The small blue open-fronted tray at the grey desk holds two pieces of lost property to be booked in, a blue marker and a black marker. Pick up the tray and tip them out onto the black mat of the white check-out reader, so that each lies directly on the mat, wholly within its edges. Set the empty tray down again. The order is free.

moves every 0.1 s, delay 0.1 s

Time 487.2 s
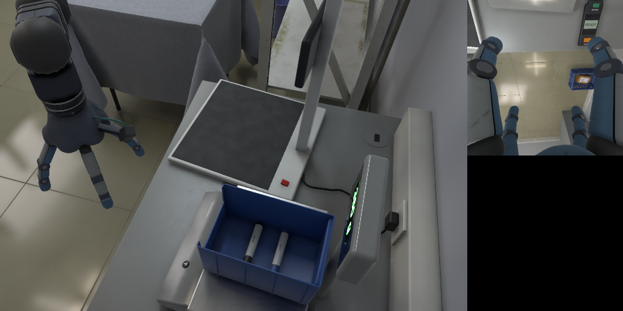C552 R434638349498600494412496453150t500414647i586500647m500586647r414500647e409597411

hold
B500495500
B500482500
B500467499
B500455499
B500450499
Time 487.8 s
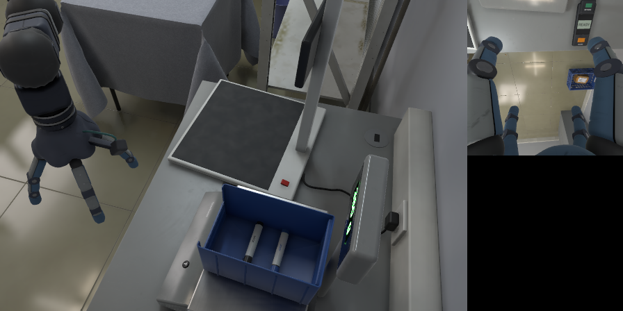C552 R430638337498600494412496453150t500414647i586500647m500586647r414500647e406597399

B500452499
B500461499
B500477500
hold
hold
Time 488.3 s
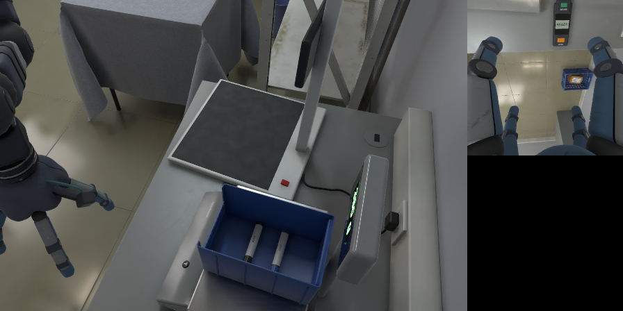C552 R425638320498600494412496453150t500414647i586500647m500586647r414500647e401597382

hold
hold
hold
hold
Rt500490495i499500499m500512494r501500499
Ri485500505m500515493r505500501
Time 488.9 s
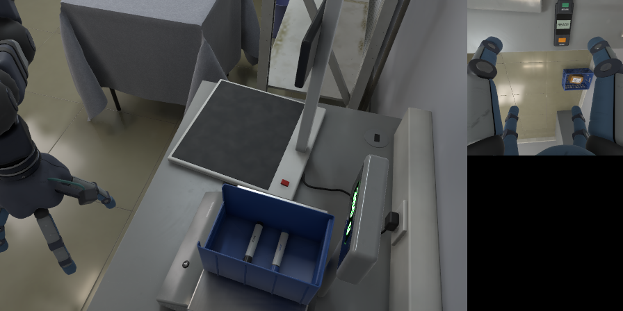C552 R425638321498600494412496453150t500413646i585500647m500587646r415500647e401597383

Ri485500505m500514493r506500502
Ri485500504m500512493r508500502
Ri484500503m500508494
Ri484500502m500508494
Ri484500501m500507494r504500500
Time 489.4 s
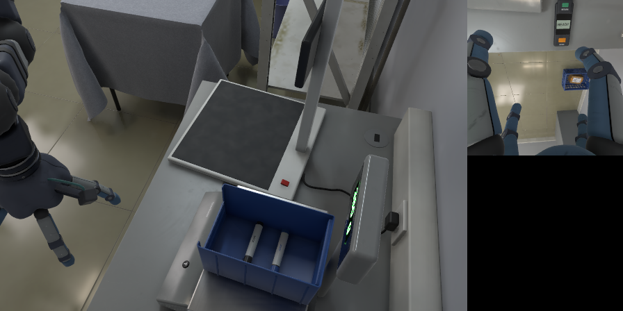C552 R425638321498600494412496453150t500404642i563500652m500605636r424500649e401597383

Ri484500501r504500500
Ri484500500r504500500
Ri484500499r505500500
Ri484500499r505500500
Ri485500498r505500500
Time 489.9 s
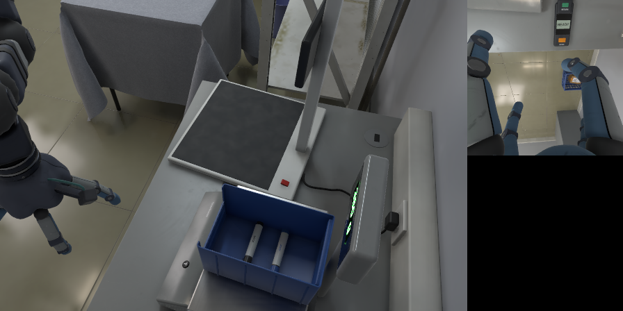C552 R425638321498600494412496453150t500404642i540500652m500610632r430500649e401597383

R502501501499499500500i487500498r505500499
R511508504495497498500i487500498r504500499
R521517507490494496500i488500498r504500499
R532524511485489492500i489500498r505500499
R538526513483486489500i489500497r505500499
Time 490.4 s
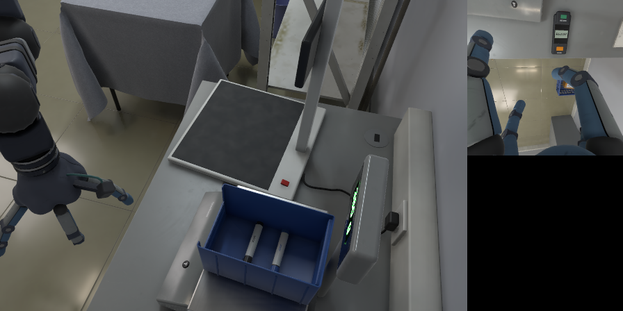C552 R434645323506598480416494446150t500404642i522500650m500610632r437500647e400601392

R530520512487488490500i490500497r504500499
R519511506492492493500
R514507503494494495500t500499500e494503506
R513508506496494495500e494502503
R512509507497494495500
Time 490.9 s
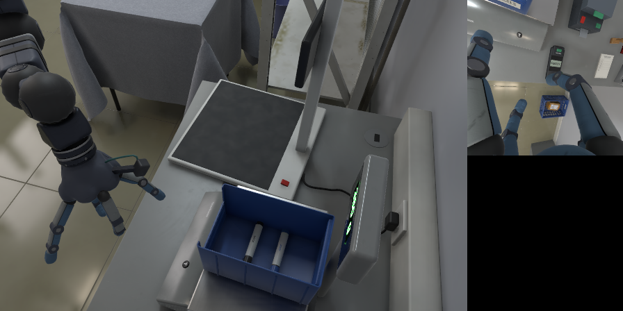C552 R446651327522592467425494434150t500403642i513500647m500610632r441500647e396605401

R513509507497495495500t500499499
R514509505495494494500
R523515510493488490500
R534521516492482486500
R538522521492478483500
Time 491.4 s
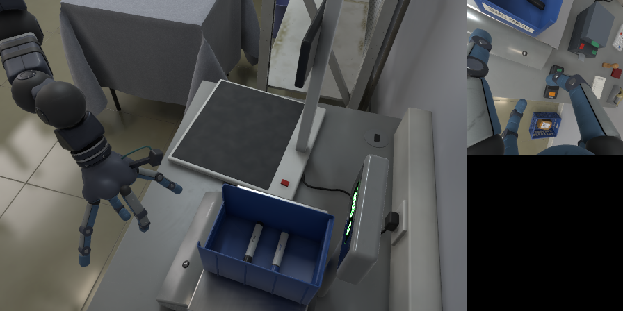C552 R458658332543583464439497421150t500403641i512500647m500610632r441500647e393606407

R538521522493478482500
R533518519495480484500
R528513515496483487500
R520508511496487490500
R514505509497491493500
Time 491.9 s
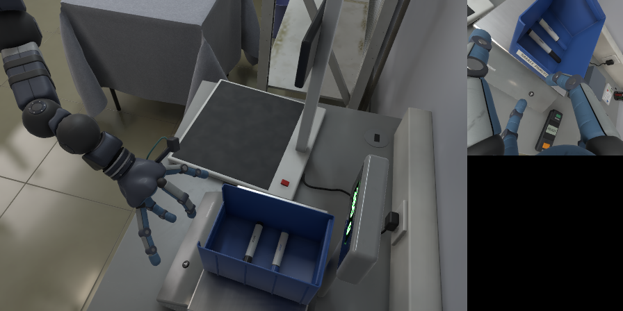C552 R476666342572565476469500405150t500402641i512500647m500610632r441500647e394606405

R507503505499495496500
hold
hold
hold
R508506497
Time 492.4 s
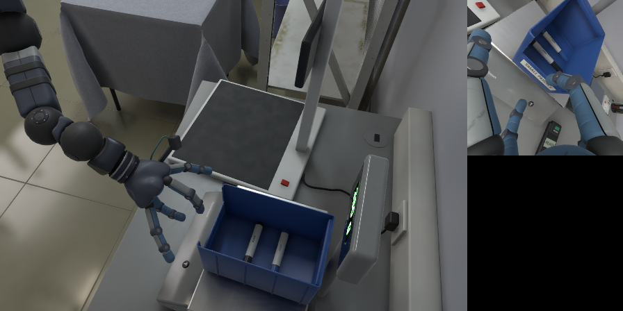C552 R478667343576562479473500404150t500402641i512500647m500610632r441500647e394605403

R517513495
R523517493
R524520493
R522518494
R517514495
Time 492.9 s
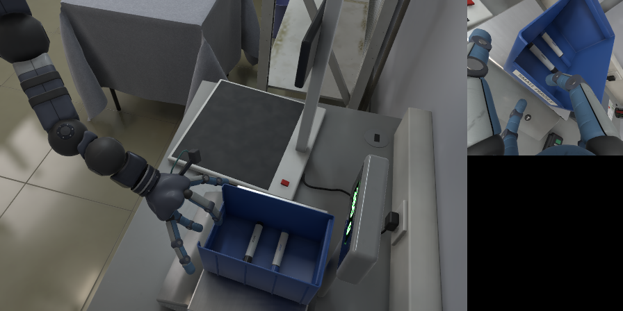C552 R489676339576562479473500404150t500402641i512500647m500610632r441500647e405600391

R511511497
R508507498
R504504500500500501500
hold
hold
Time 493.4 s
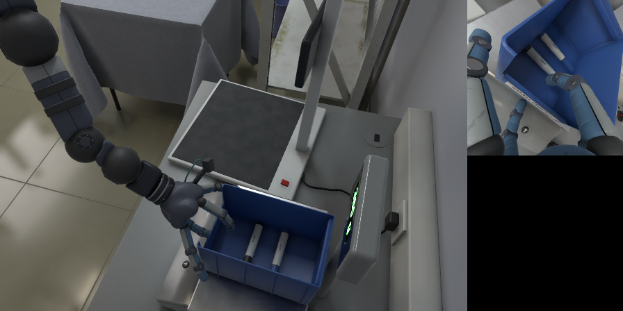C552 R493679339575562479473500404150t500402641i512500647m500610632r441500647e412594383

hold
Rt500511504i490500496m500493505r510500500
Rt500515506i487500493m500488508
Rt500515506i487500493m500486509
Rt500513503i487500492m500486508r503500500
Rt500510501i488500491m500486507r506500500
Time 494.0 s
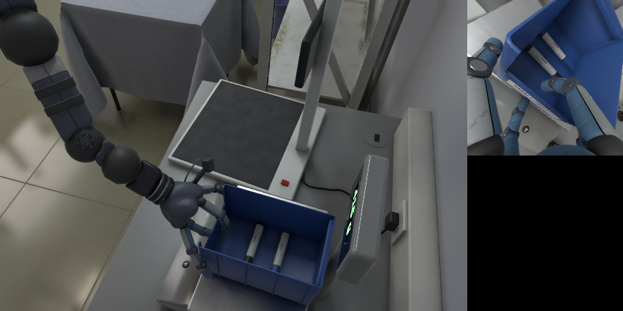C552 R493679339575562479473500404150t500419647i499500640m500597640r449500647e412594383

Rt500509501i490500492m500485507r508500500
Rt500511501i494500494m500485506r509500500
Rt500516501i495500494m500485506r508500499
Ri493500493m500485506r506500499
Ri492500492m500485505r503500499
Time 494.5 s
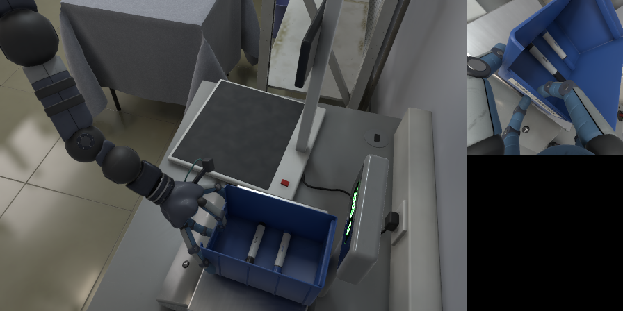C552 R493679339575562479473500404150t500425646i493500634m500591643r453500647e412594383

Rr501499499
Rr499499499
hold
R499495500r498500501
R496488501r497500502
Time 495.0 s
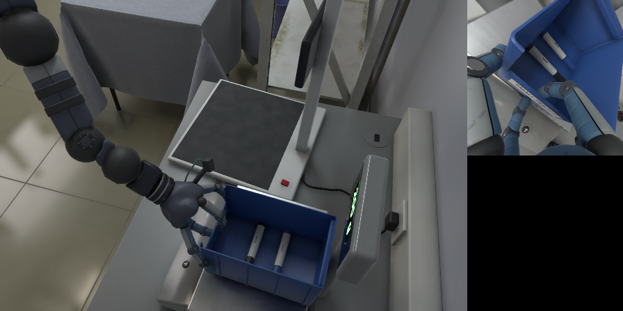C552 R493678338575562479473500404148t500426646i492500634m499590643r452500646e411595385

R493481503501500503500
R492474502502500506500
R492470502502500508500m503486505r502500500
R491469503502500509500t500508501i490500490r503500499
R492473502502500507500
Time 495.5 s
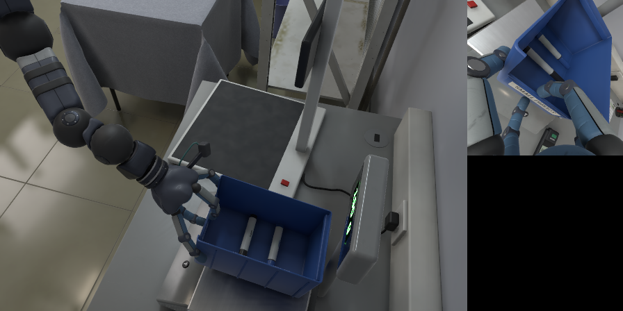C552 R488665341567572481473500404145t500429646i493500635m498590643r449500647e402602397

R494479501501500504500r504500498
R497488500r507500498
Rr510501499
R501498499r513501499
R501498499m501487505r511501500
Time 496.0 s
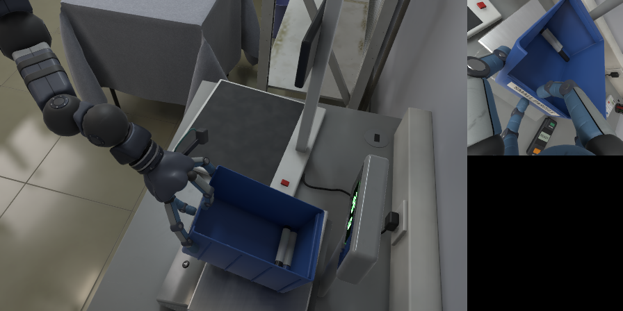C552 R486660341564575482473500404145t500429646i493500635m499589643r447500646e402603397

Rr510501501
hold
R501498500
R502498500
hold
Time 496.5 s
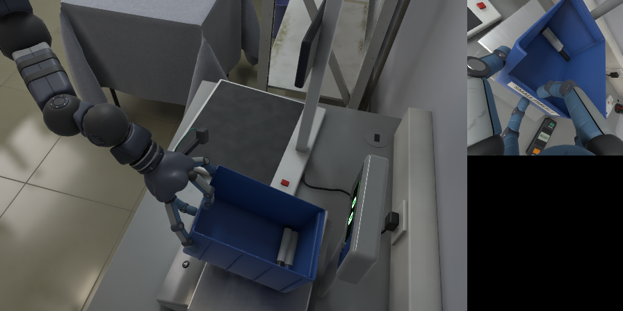C552 R486660341564575482473500404145t500429646i493500635m499590643r448500647e402602397

hold
hold
R501504500499500496500
R502510499498501493500
R502516500497502491500
R503519500496502489500
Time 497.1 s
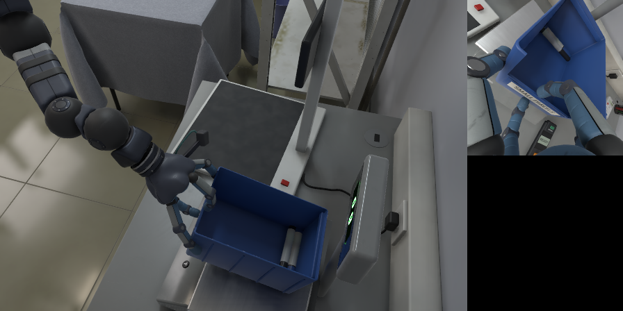C552 R487663341568571481472500404145t500429646i493500635m499590643r448500647e401603398

R503521500495502488500
R502520499495502488500
R502517500496502490500
R502513500497502492500
R502509500498501494500
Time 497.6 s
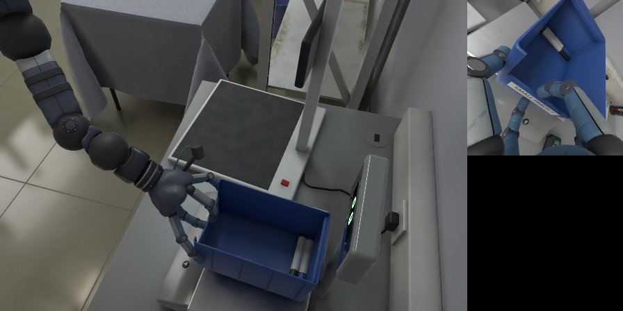C552 R489673340579556473469499405145t500429646i493500635m499590643r448500647e403602395

R501506499
R501502499499500498500
hold
R500499501
hold
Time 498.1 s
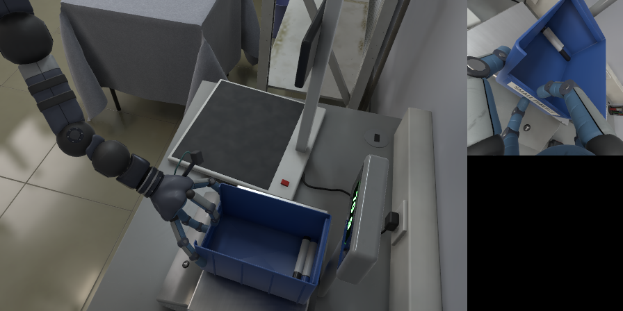C552 R490676340581552472468499405145t500429646i493500635m499590643r448500647e404600393

Rt500495500i506500505m500507496r497500500
Rt500493500i512500508m500514493r496500500
Rt500492499i513500508m500514492r494500500
R500501500t500492499i513500508m500514492r497500500
Rt500493499i510500506m501510493r500501500
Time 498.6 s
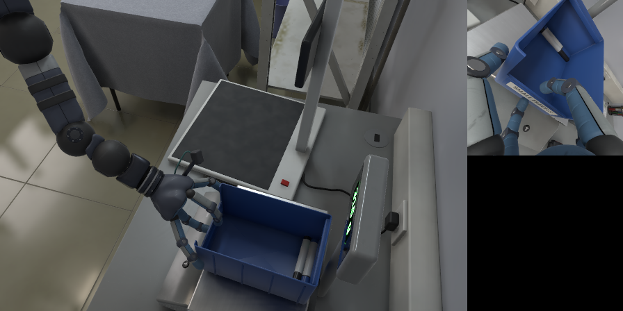C552 R490675340581552472468499405150t500421646i503500642m498602637r444500647e405600392

R500501500t500495500m501508495r502500500
Rt500496500
Rt500495500
Rt500494499m501500500
Rt500493498
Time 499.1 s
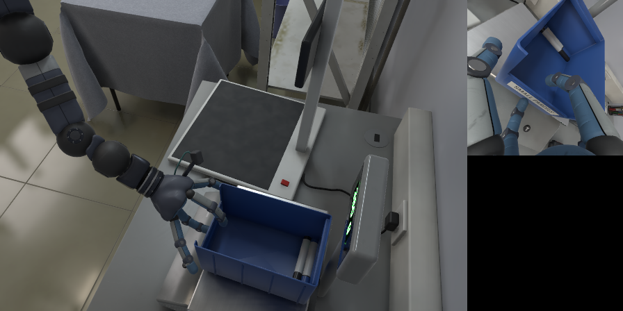C552 R490676340581552472468499405150t500412645i511500647m499611631r445500647e405600392

Rt500492497
Rt500492497
Rt500494497
hold
hold
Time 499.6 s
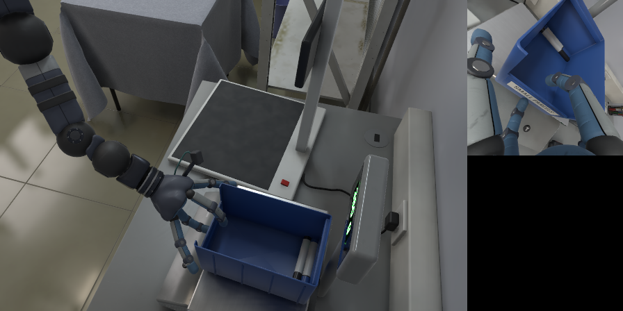C552 R490676340581552472468499405150t500401641i511500647m500610631r445500647e405600392

R499500500t500501500
Rt500501500
R499501501
hold
hold
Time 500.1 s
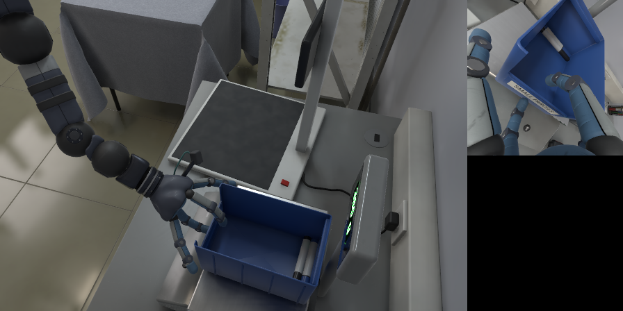C552 R489676340581552472468499405150t500402641i511500647m500610631r445500647e404600392

hold
R502502499501499503500
R503505498503499506500
R504506496503498509500
R504508497503497510500
